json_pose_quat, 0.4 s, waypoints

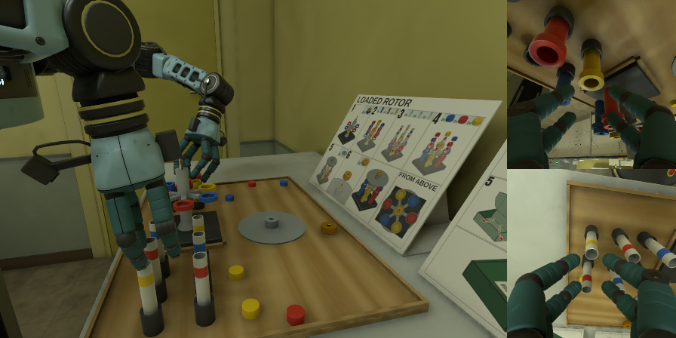R 393 -324 129, 14 2 -99, -13 99 0, 24, tips 19 -20 131, 19 20 131, -19 20 131, -19 -20 131. L 433 35 104, -37 -38 -85, 72 -69 0, 37, tips 19 27 131, 19 -27 131, -19 -27 131, -19 26 131. Base. Camera 449 -638 301, 19 94 -28, 98 -21 -3
{"right": {"position": [0.393, -0.324, 0.129], "rotation": [0.069, -0.067, 0.995, 0.006], "gripper": 0.024, "thumb": [0.019, -0.020, 0.131], "index": [0.019, 0.020, 0.131], "middle": [-0.019, 0.020, 0.131], "ring": [-0.019, -0.020, 0.131]}, "left": {"position": [0.433, 0.035, 0.104], "rotation": [0.107, 0.885, 0.377, -0.253], "gripper": 0.037, "thumb": [0.019, 0.027, 0.131], "index": [0.019, -0.027, 0.131], "middle": [-0.019, -0.027, 0.131], "ring": [-0.019, 0.026, 0.131]}, "base": [0.000, 0.000, 0.000]}

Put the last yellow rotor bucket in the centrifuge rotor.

{"left": {"position": [0.432, 0.035, 0.089], "rotation": [0.106, 0.886, 0.374, -0.252], "gripper": 0.018, "thumb": [0.019, 0.014, 0.131], "index": [0.019, -0.015, 0.131], "middle": [-0.019, -0.015, 0.131], "ring": [-0.019, 0.014, 0.131]}}
